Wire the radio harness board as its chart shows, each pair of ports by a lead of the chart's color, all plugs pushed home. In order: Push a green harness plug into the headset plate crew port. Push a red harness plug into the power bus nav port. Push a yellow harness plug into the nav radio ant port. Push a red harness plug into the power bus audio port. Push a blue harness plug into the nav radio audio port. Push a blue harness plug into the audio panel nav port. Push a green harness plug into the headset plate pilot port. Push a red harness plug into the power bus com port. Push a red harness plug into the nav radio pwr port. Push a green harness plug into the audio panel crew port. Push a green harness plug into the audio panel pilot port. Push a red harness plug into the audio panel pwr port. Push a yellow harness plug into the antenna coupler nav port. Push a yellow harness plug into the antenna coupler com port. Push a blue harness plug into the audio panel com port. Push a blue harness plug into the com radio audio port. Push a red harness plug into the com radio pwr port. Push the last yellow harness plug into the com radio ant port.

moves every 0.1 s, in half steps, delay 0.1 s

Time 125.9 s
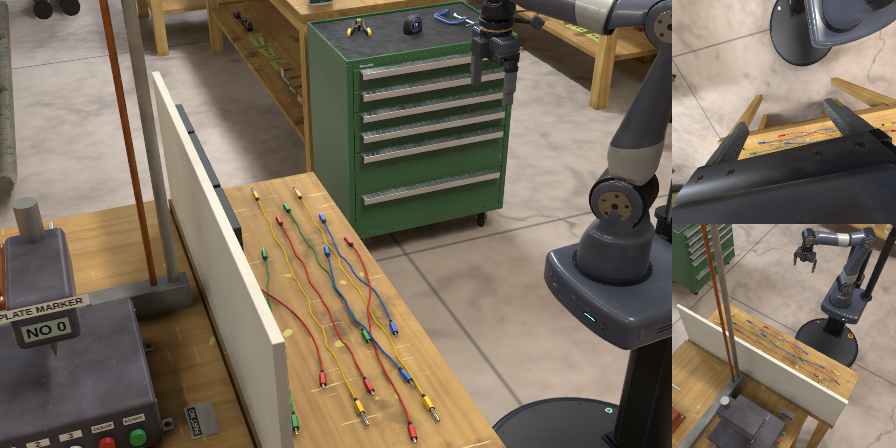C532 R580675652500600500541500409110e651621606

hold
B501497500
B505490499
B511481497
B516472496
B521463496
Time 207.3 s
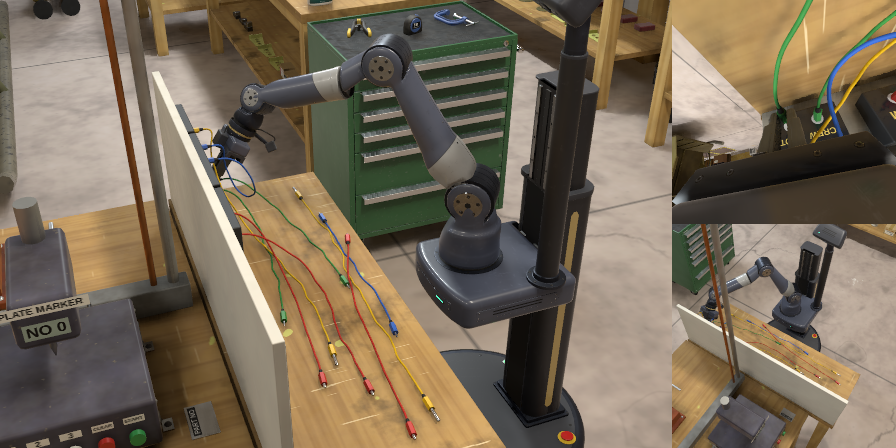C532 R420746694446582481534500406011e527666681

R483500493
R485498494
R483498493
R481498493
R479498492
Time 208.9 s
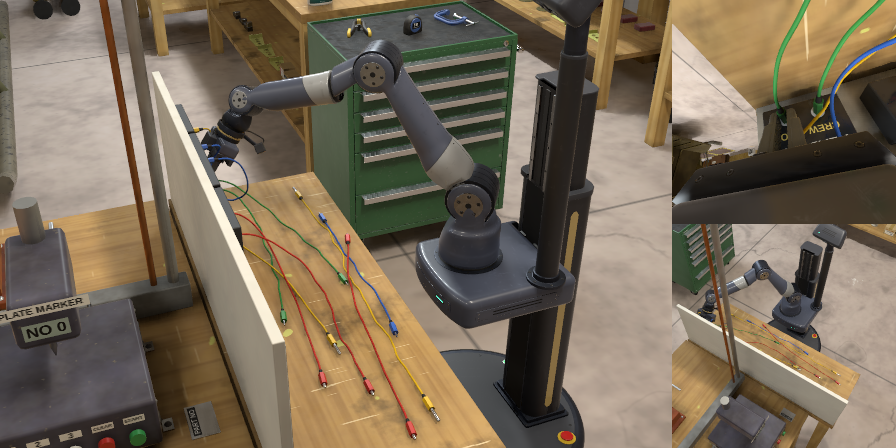C532 R414746692447582480535500406011e523669681

R504498499500500500514
R504498501500500500507
hold
hold
R510496503
R527488509500504500500
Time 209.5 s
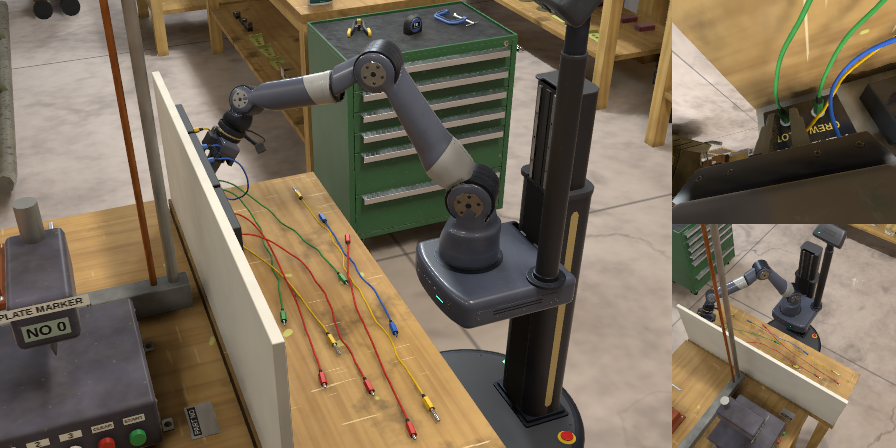C532 R415746692447582480535500406018e523669681

R547476517500508500500
R570468525500512500500
R587468532499512502500
R596472534500510500500
R604474538500512500500
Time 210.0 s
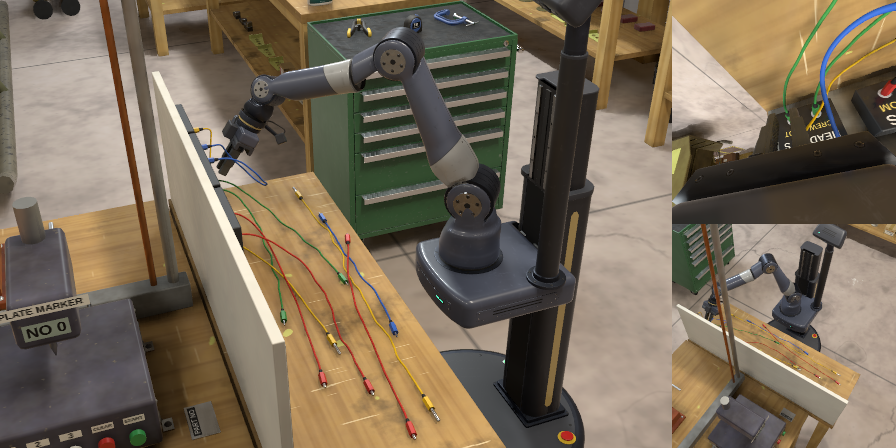C532 R429740697445582484528500404018e536661680

R602476538500512500500
R602474538501516498500
R598474537501522498500
R590474526501528498500
R576476504499534498500
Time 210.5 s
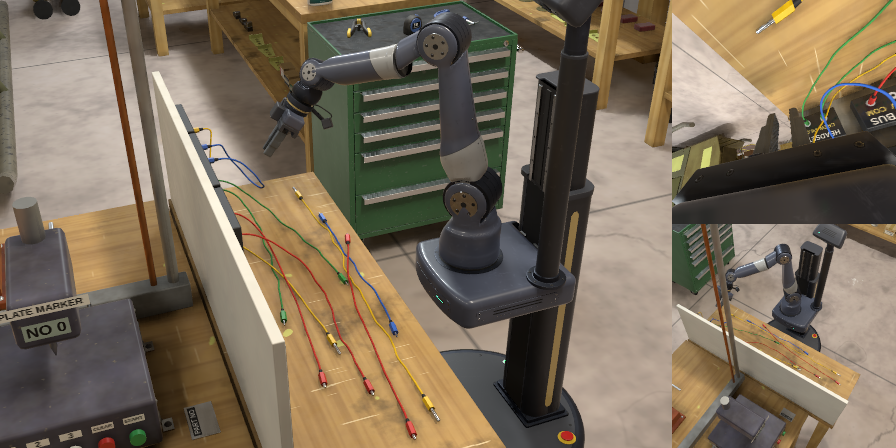C532 R457733707443581493513500401018e560653674

R550482474499538498500
R529490448501538498500
R514494433501538498500
R512498426501538498500
R513502429500538500500
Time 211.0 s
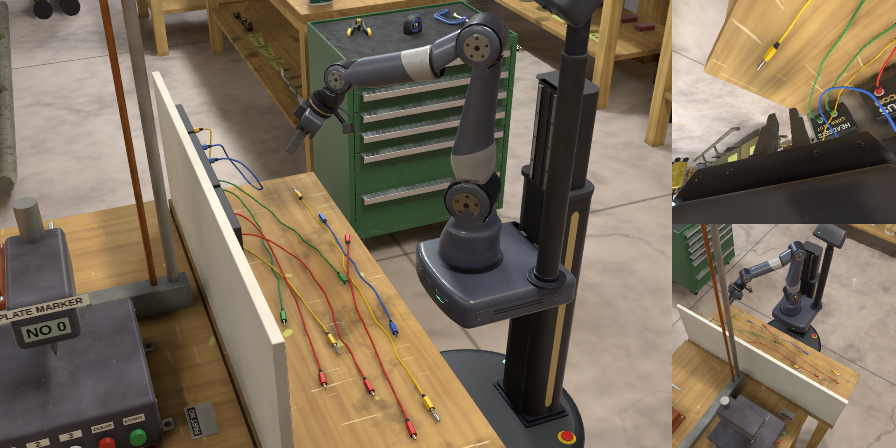C532 R470729699444582512479500402018e577651665

R517504438500538500500
R521506444498540499500
R526508449498540499500
R531512454500538500500
R536514458499538502500
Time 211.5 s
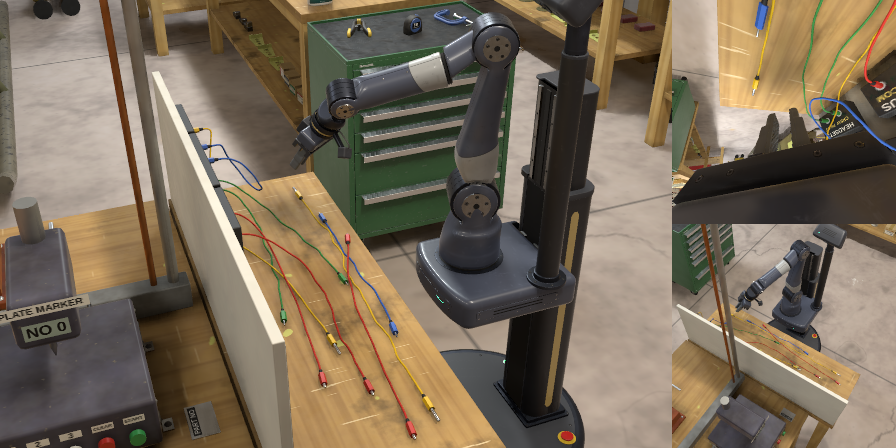C532 R475730681452582531445500416018e581651666

R538514459499540502500
R538514459498540499500
R538516460498538499500
R538516460500538500500
R538516459501538498500
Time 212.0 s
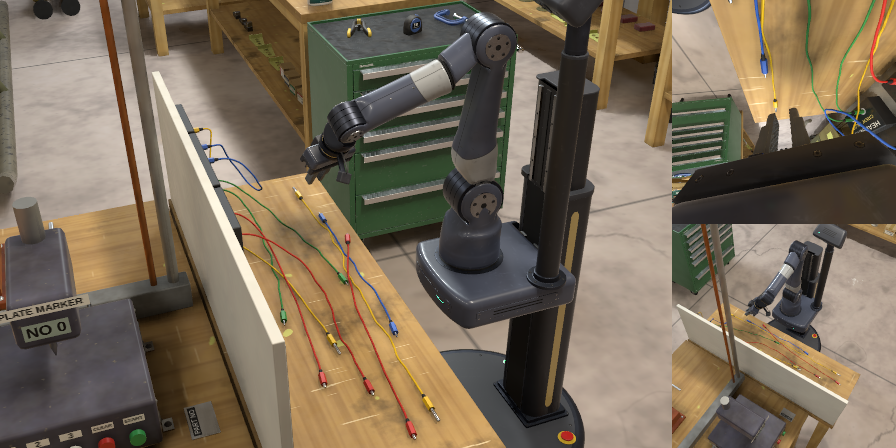C532 R484733671464582545421500439018e578651666

R538516459499538498500
R540518459498538499500
R541526457500538500500
R539536457500536500500
R538550459498534499500
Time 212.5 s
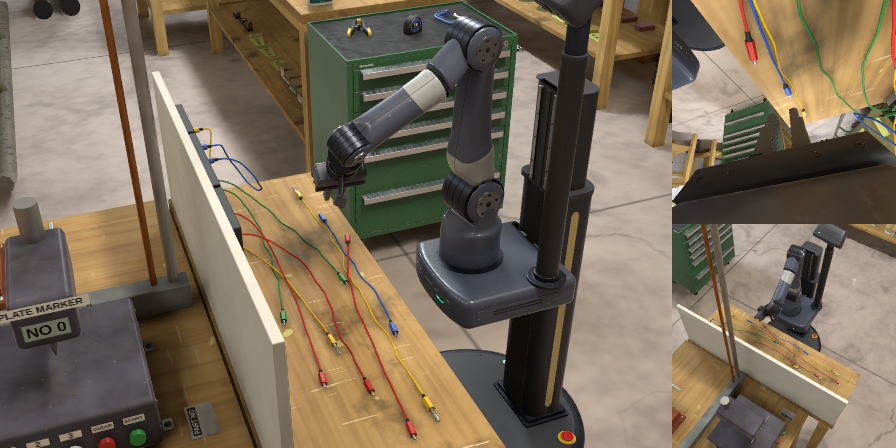C532 R496739658485582556404500474018e570651662

R532550467498526499500
R520538479498518499500
R511524489498510499500
hold
R502502501
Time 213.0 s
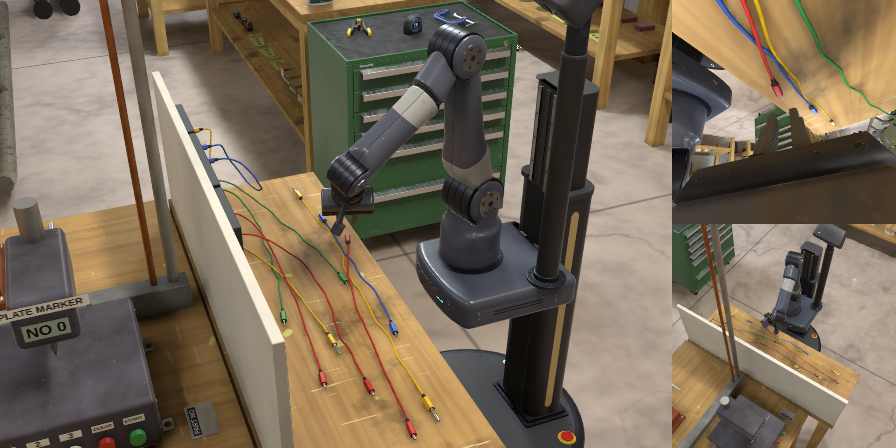C532 R503750650497582557400500495018e561652655

hold
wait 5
R498500501
hold
hold
hold
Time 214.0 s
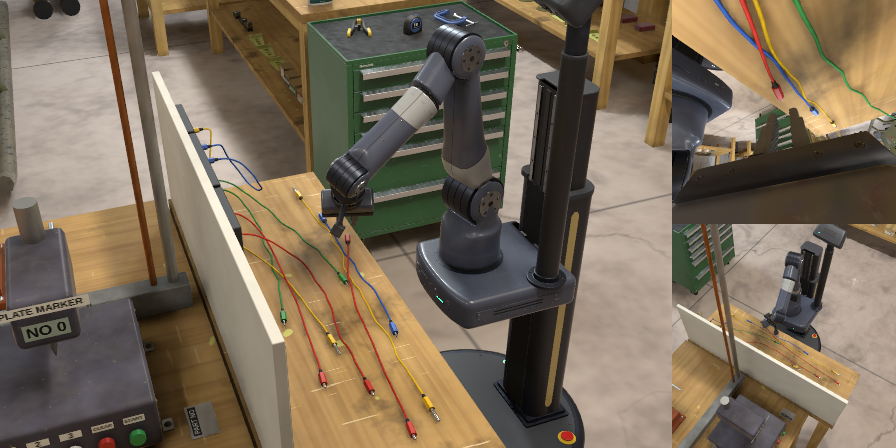C532 R503750650497582557400500495018e561652655

R502512499
R503528497500502500500
R501540496
R501542498
R501534498500500500500
R500522500
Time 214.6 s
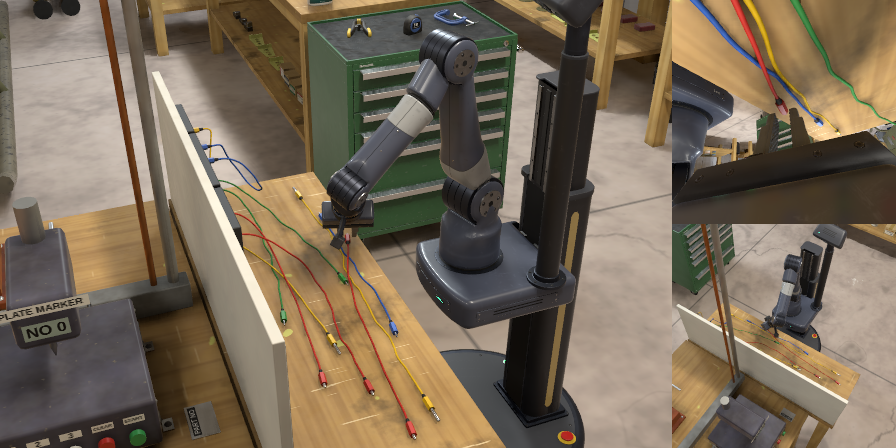C532 R503758649498582557400500496018e556654652

R499510502
hold
R501504502500500500496
hold
R498504501500500500485
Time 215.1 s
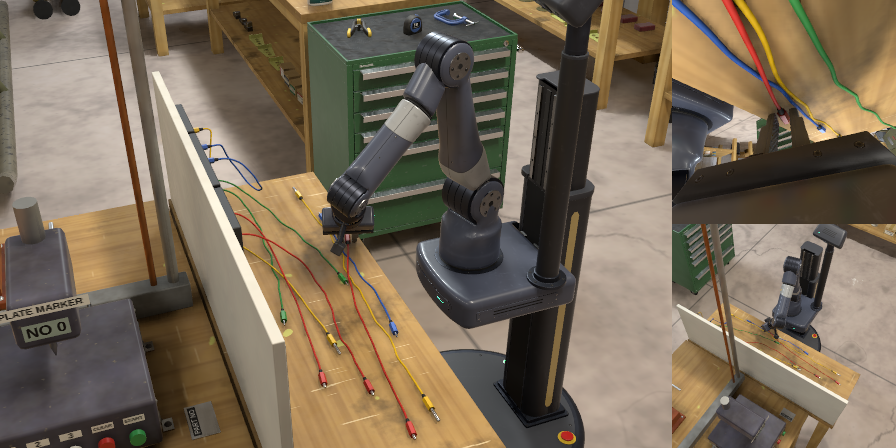C532 R503761648498582558400500496018e555654650

hold
hold
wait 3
R497484503498494501500
R497462503498490501500
R492434508500482500500
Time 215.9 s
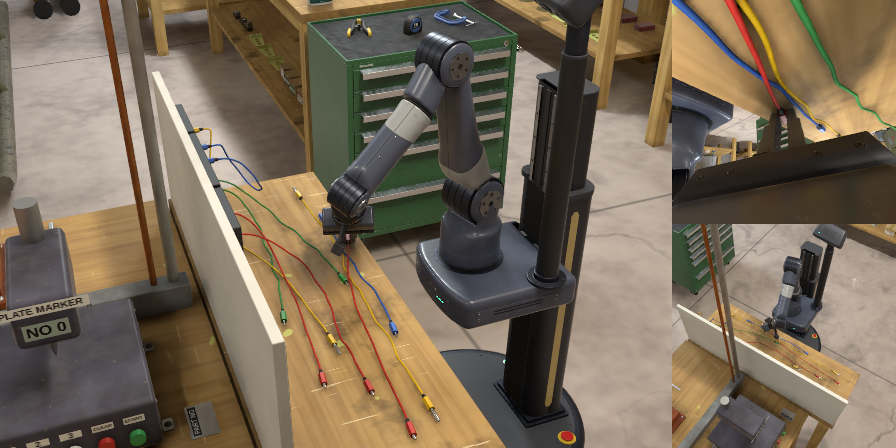C532 R503760648497582558400500495011e556654651

R483416510501474498500
R473408516500470500500
R464410519500466500500
R460428518502462501500
R459448514502462501500
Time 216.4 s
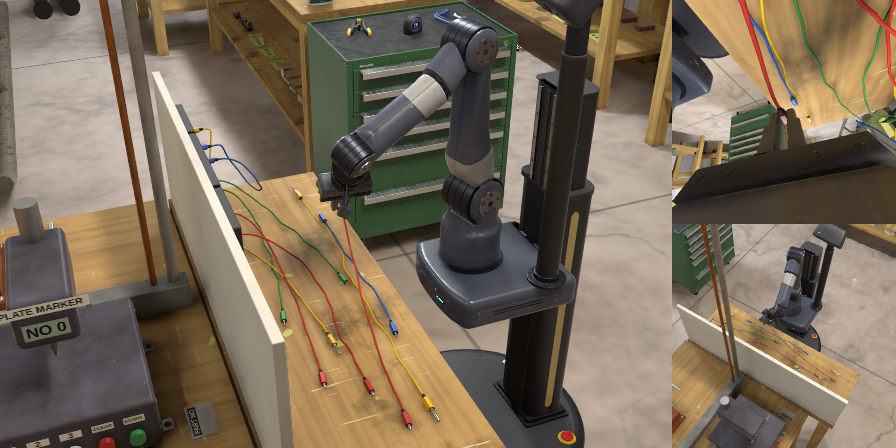C532 R497738651483582554405500470011e570651661

R459468507500462500500
R458484503500462500500
R456496501500462500500
R457500499499464502500
R457500499499464502500
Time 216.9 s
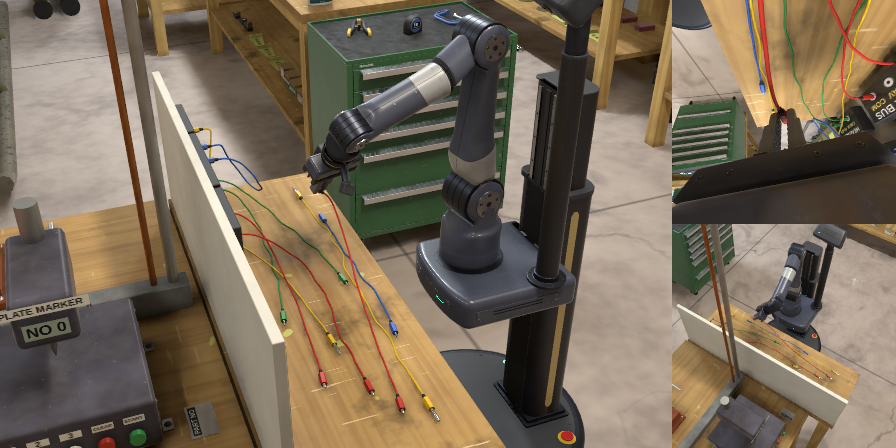C532 R486730653465582545421501438011e575651665

R459498497500462500500
R459498497500462500500
R457500497499462502500
R459500497499464502500
R459500497500464500500
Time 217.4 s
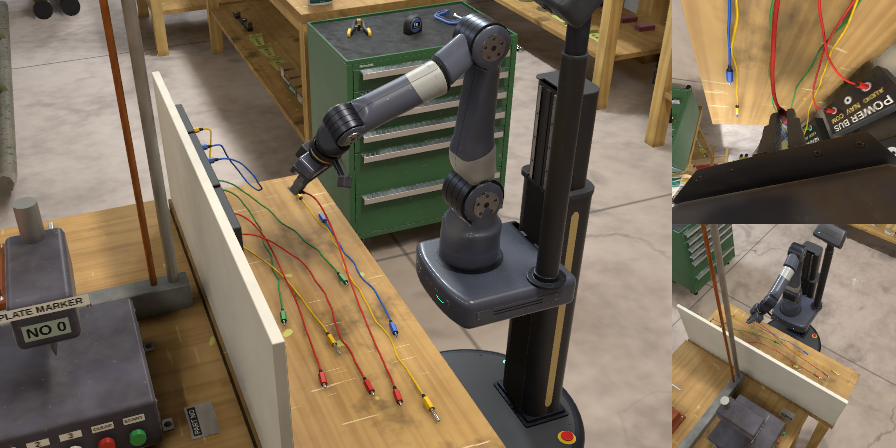C532 R474730652451582530448501415011e575651665

R457502497500462500500
R456506494498462499500
R453512491498462499500
R449516488499462502500
R444524485499462502500
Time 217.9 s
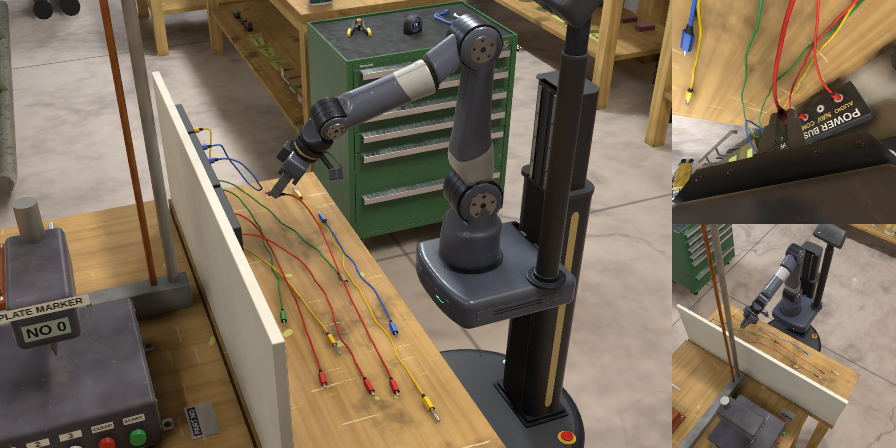C532 R462732651444582511481500402011e570651664

R443528482500462500500
R443532482500462500500
R443532482500462500500
R449532482499466502500
R457532484499470502500
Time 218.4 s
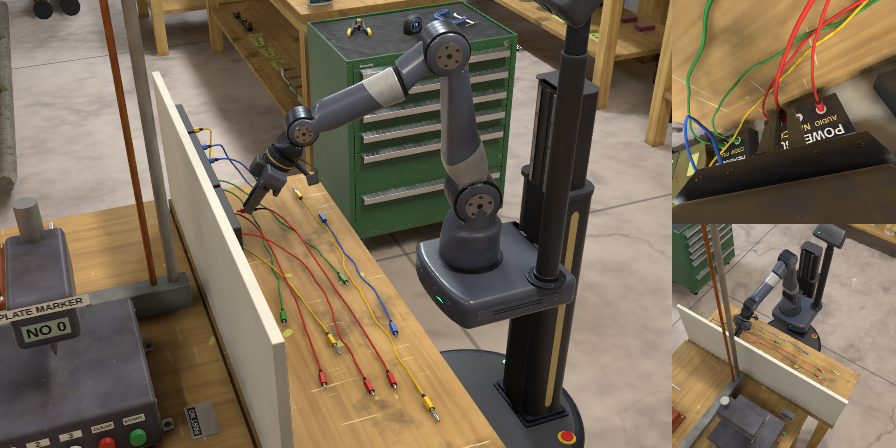C532 R446740646444582491517500401011e554653662

R468526487500478500500
R481516493500484500500
R492506498
hold
hold
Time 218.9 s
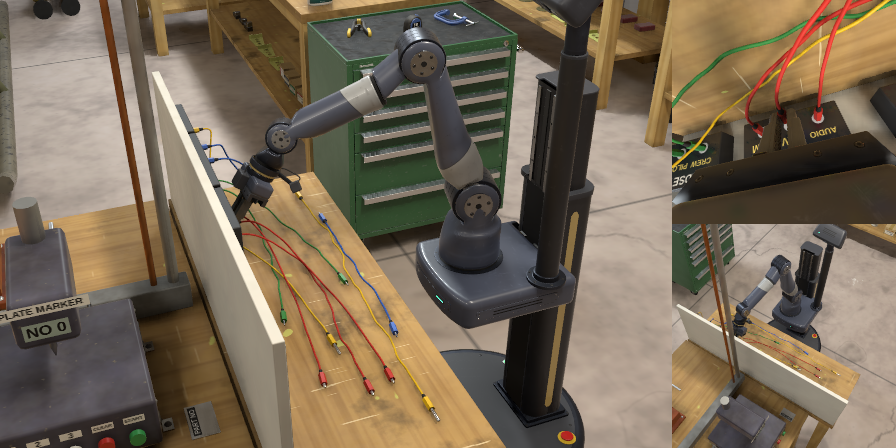C532 R438746643446582480534500406011e543657662

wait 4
R502500499
hold
R502498501
hold
hold
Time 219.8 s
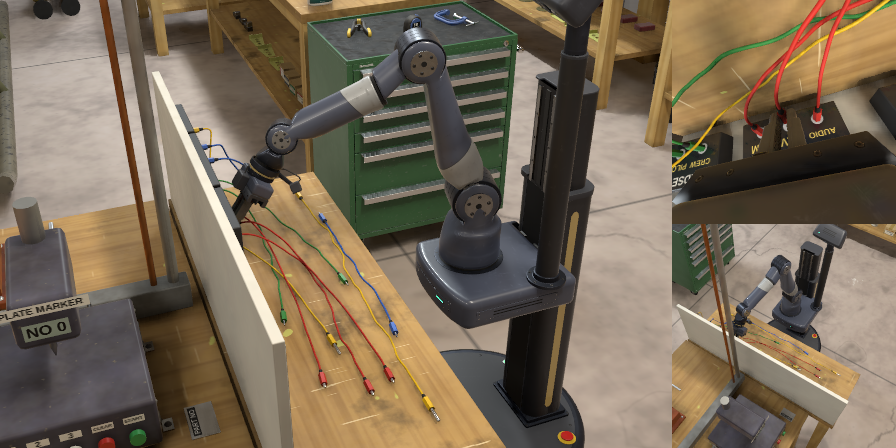C532 R438746643446582480534500406011e544657662

R490498497
R481498495
R479500494
R481500495
R481498495
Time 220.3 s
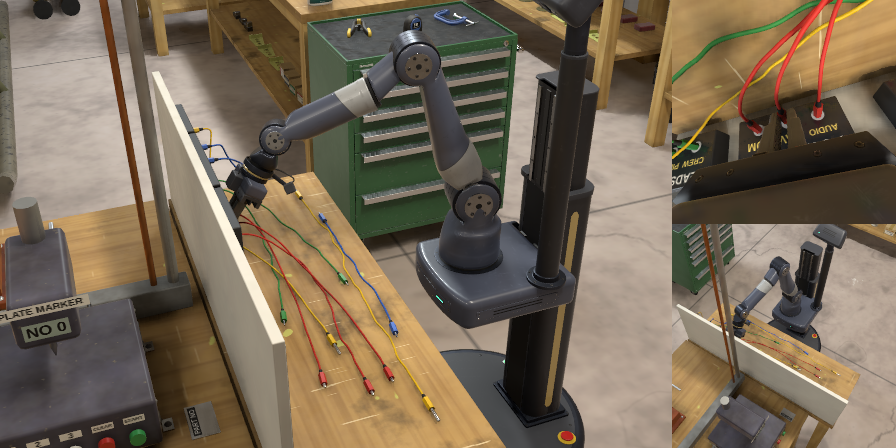C532 R434746642447582480535500406011e541658662

R481498495
R483498495
hold
R490498497
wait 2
R498498499
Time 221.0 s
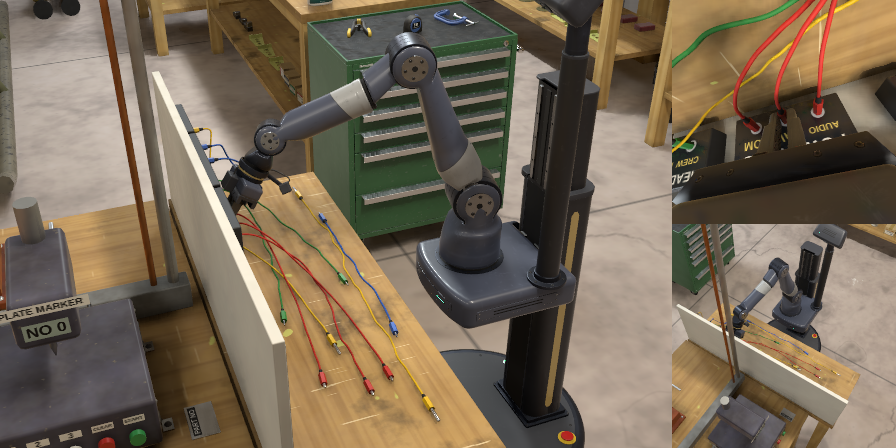C532 R433746641447583481534500406011e538659661

R503498503
R505498503
hold
hold
R503498503500500500514
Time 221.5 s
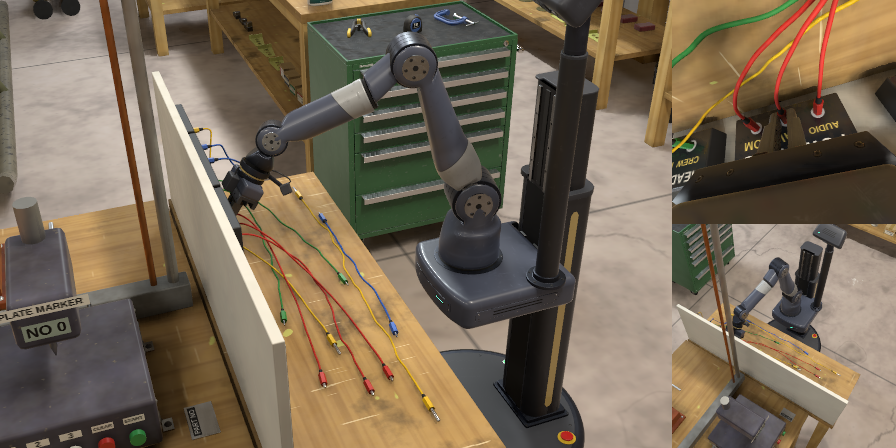C532 R433746641446582480534500406011e539658661

R503498503500500500507
R504498501
hold
R512494503500498500500
R527486509500496500500
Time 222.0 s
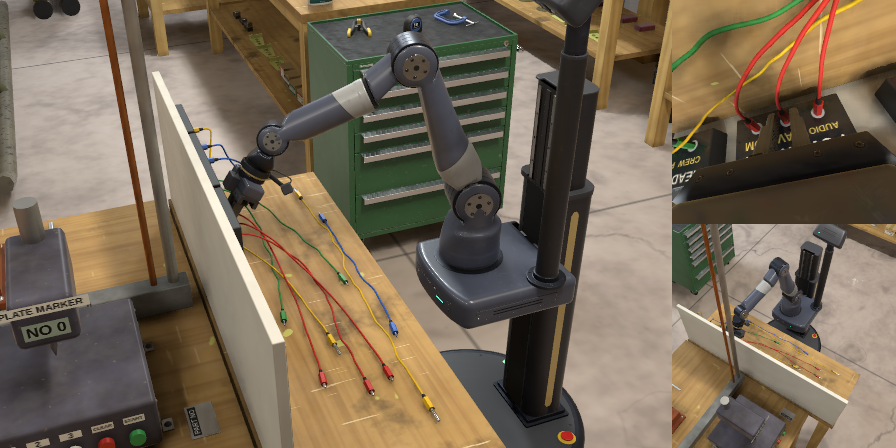C532 R433746641446582480535500406018e540658661

R547478519500492500500
R569472527500488500500
R589468532500488500500
R598472535500490500500
R603476532500488500500
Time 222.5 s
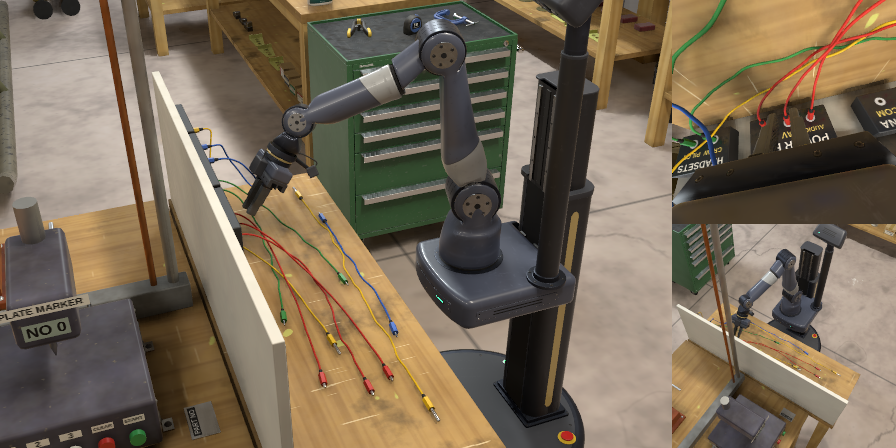C532 R451739648448582476543500410018e554653664

R605478524501486498500
R600480498501482498500
R590484458501476498500
R580488426501470498500
R571490414500468500500
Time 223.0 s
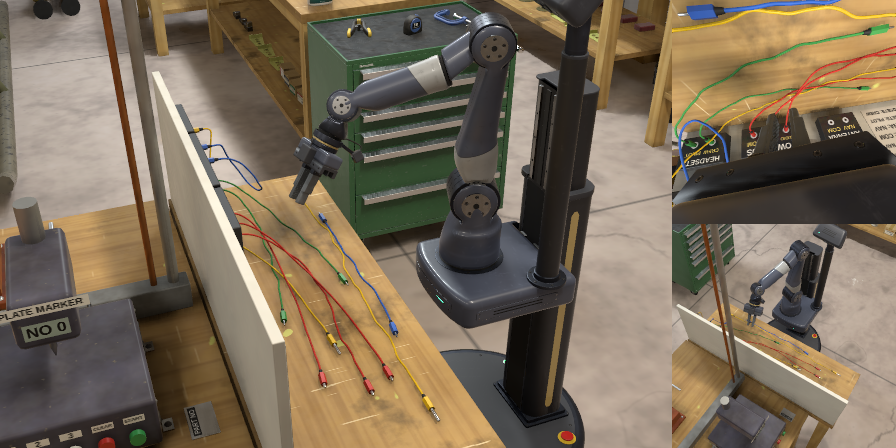C532 R477734645453582467557500418018e580651665

R571490407500466500500
R568492409501466498500
R566492408499466498500
R567490406499466498500
R567490406498466499500
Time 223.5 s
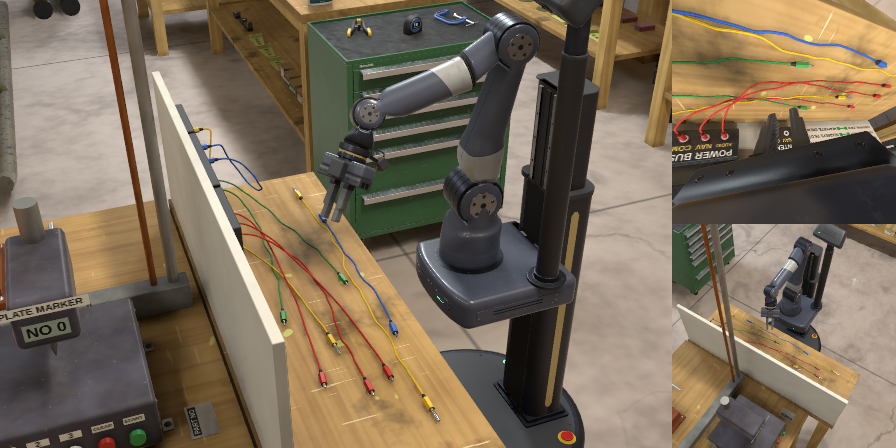C532 R496731620465582455580501440018e591652670

R565492406498468499500
R563494403501466498500
R556498401501466498500
R548502397498466499500
R543508394498466499500
